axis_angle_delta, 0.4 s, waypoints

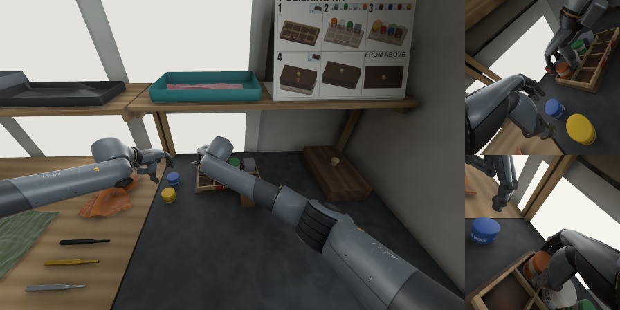R 705 152 56, 15 10 -98, 85 49 18, 41, tips 16 16 123, 26 75 125, 6 74 125, -14 43 56. L 610 294 100, 13 -4 -99, -93 33 -14, 64, tips 16 -6 124, 27 -87 125, 6 -87 125, -13 -40 67. Base. Head 3 38. Camera 136 5 565, 79 4 -62, 5 -100 0

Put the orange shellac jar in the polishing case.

right position: 0.0 0.1 -0.1; rotation: 0.39 -0.33 -0.86 0.2; gripper: 4.5; thumb: 0.0 -0.1 0.0; index: 0.0 0.1 0.0; middle: 0.0 0.2 0.0; ring: 0.0 0.0 0.0
left position: 0.0 0.0 0.0; gripper: 6.5; thumb: 0.0 0.0 0.0; index: 0.0 0.0 0.0; middle: 0.0 0.0 0.0; ring: 0.0 0.0 -0.1
base: 0.0 0.0 0.0
